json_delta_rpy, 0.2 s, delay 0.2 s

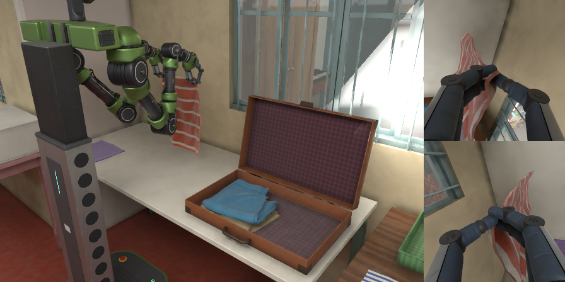R 570 -130 1273, 42 0 -91, -89 17 -42, 0, tips 0 -4 141, 12 0 142, -12 8 145. L 570 129 1272, 42 0 -91, 89 17 42, 0, tips 0 4 141, 12 -5 144, -12 -8 144. Base. Camera -737 -1358 1699, 69 61 -39, 65 -76 -2

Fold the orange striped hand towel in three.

{"right": {"position": {"x": 0.3, "y": 0.8, "z": 0.0}}, "left": {"position": {"x": 0.3, "y": 0.8, "z": -0.2}}}
